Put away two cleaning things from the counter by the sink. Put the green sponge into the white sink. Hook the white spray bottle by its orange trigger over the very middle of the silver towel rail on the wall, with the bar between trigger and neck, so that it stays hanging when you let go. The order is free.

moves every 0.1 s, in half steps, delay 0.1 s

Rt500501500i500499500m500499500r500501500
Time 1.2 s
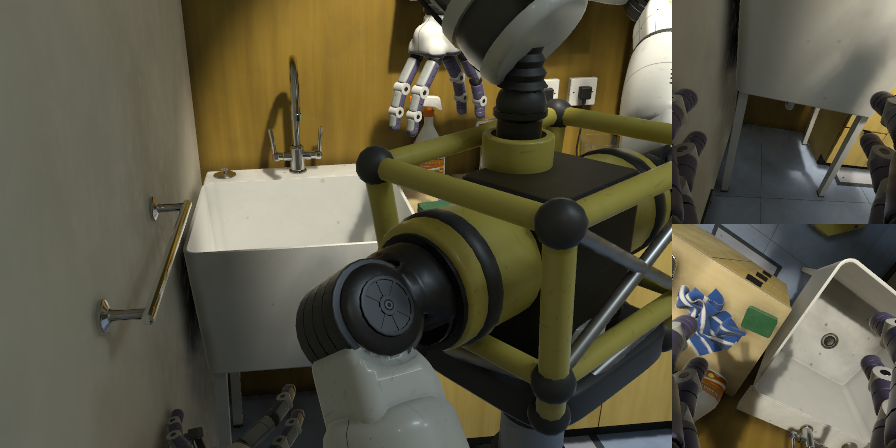C523 R559591632500600500422500437202t529383735i529616735m471616735r471384735e675522624 L445709506504507600597475498202t529617735i529383734m471383734r471617734e529701343

R514496499t500512500i500488500m500488500r500512500
R536492497502502498500
R565486496504504496500t500510499i500489499m500489499r500511499
R587478494505504494500t500506499i500490499m500490499r500510499e566514486
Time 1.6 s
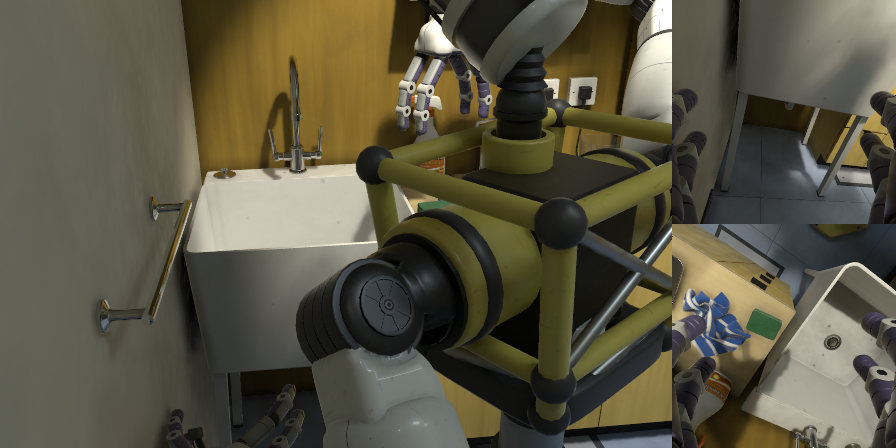C523 R564590632501600501421501438184t529395735i529605735m471605735r471395735e678523623 L445709506504507600597475498202t529617735i529383734m471383734r471617734e529701343

R601476495505506492500t500505500i500489500m500489500r500511500e572520484
R607476495505506490500t500506500i500488500m500488500r500512500e570522482
R609476494505506488500t500508500i500488500m500488500r500512500e568524480
R611474494505506488500t500508500i500488500m500488500r500512500e564524480
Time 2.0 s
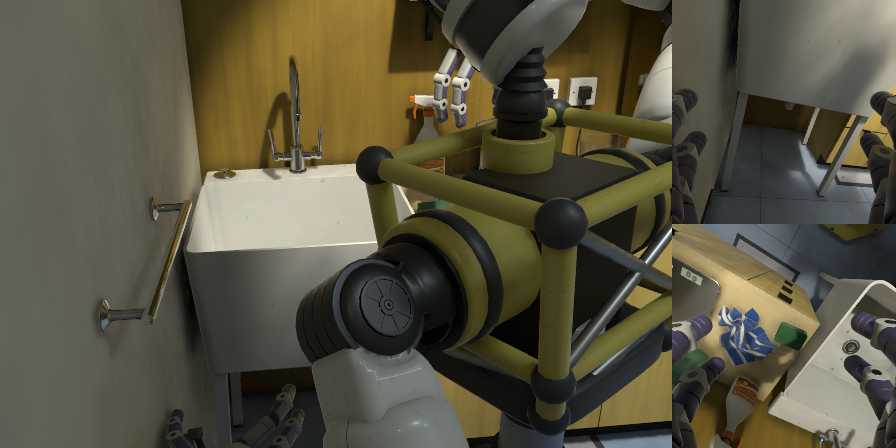C523 R586585631504600505419506442163t529403734i529591735m471591735r471409735e695527619 L445709506504507600597475498202t529617735i529383734m471383734r471617734e529701343

R609474494503506488500t500508500i500488500m500488500r500512500e560526481
R605474493503506486500t500508500i500488500m500488500r500512500e554526483
R595478494503506486500t500509500i500488500m500488500r500512500e543524486
R575484497503504488500t500510500i500488500m500488500r500512500e534504477
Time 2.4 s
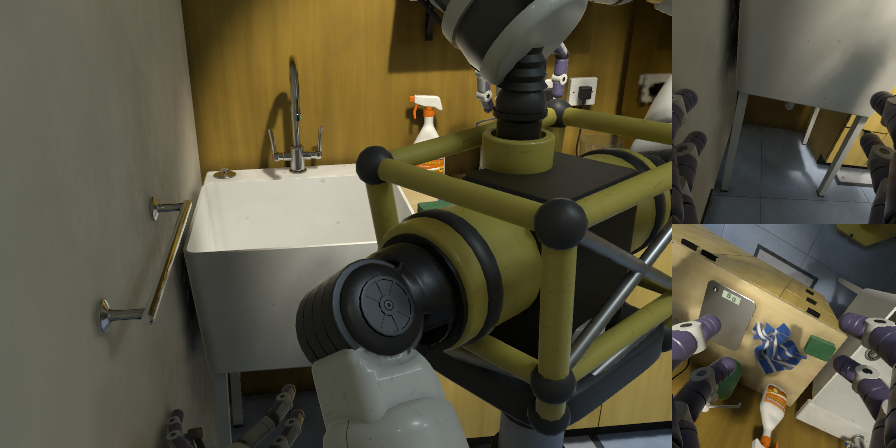C523 R610579629509599509417512445138t529413734i529576734m471576734r471424734e711536615 L445709506504507600597475498202t529617735i529383734m471383734r471617734e529701343

R560488497503504488500t500510500i500488500m500488500r500512500e532482461
R559484495503504490500t500510500i500488500m500488500r500512500e533470447
R559484495503504492500t500510500i500489500m500489500r500511500e535470441
R560486497503502492500t500510500i500495500m500495500r500505500e538474439
